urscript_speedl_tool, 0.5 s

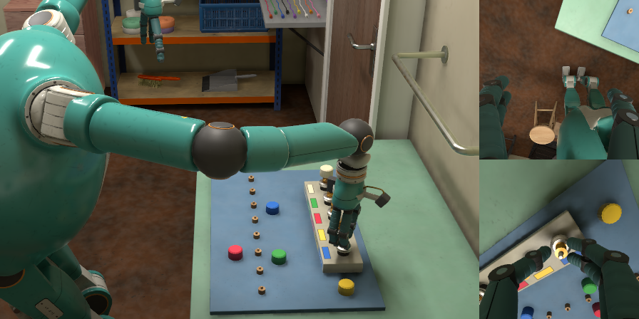R 217 803 1109, 0 100 1, -49 1 -87, 20, tips 0 -19 146, 12 18 146, -12 18 147. L -224 567 1618, 0 100 0, 33 0 -94, 126, tips 0 75 145, 12 -74 147, -12 -74 147. Base. Camera 880, 0 49 87, 100 0 0

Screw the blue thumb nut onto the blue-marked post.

speedl(in_tool([-0.040, -0.019, -0.063, 0.00, 0.00, -0.28]), a=5) # right
rq_move(182) # right
set_thumb([0.000, -0.013, 0.000]) # right
set_index([0.000, 0.012, 0.000]) # right
set_middle([0.000, 0.014, 0.000]) # right
speedl(in_tool([0.000, 0.000, 0.000, 0.00, 0.00, 0.00]), a=5) # left
rq_move(0) # left
set_thumb([0.000, 0.000, 0.000]) # left
set_index([0.000, 0.000, 0.000]) # left
set_middle([0.000, 0.000, 0.000]) # left
set_base([0.000, 0.000, 0.000])
